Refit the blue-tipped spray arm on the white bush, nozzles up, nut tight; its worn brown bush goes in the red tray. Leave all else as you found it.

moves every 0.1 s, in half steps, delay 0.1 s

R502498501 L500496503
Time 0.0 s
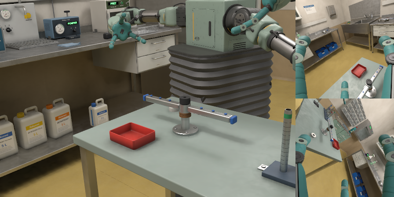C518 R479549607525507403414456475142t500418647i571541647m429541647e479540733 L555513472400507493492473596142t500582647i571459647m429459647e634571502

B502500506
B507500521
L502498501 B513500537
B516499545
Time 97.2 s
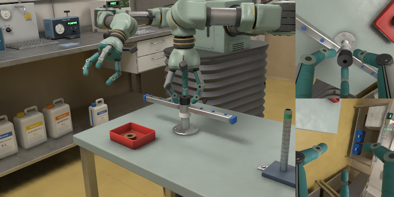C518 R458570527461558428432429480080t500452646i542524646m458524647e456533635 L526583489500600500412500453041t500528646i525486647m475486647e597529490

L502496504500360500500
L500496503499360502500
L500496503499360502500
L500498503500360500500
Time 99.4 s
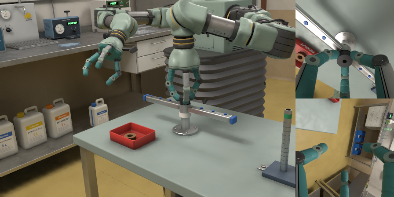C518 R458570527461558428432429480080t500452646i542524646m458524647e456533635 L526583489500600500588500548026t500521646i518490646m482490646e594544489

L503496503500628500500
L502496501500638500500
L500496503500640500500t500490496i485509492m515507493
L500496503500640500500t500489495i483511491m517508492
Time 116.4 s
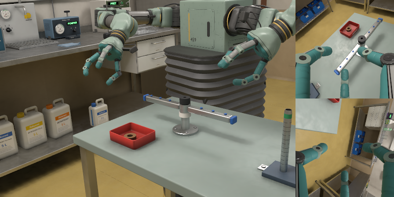C518 R458570527461558428432429480080t500452646i542524646m458524647e456533635 L555560474418557494478478595060t500538647i533481647m467481647e662544512

done
